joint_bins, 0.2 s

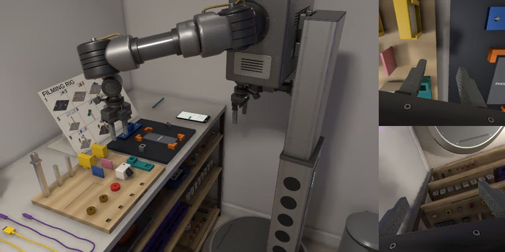R joints -27 6 -12 131 -1 -104 14, 226 -222 26, 0 0 -100, 0 100 0, 110. L joints 78 38 -101 90 -71 -10 -46, 521 298 106, 0 0 -100, -13 -99 0, 49. Torso joints 875. Base. Camera -258 1043 703, 46 -75 -48, -86 -51 -2

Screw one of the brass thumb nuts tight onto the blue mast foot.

128 128 129 128 129 128 127 255 122 149 134 142 126 122 186 113 128 128 128 128
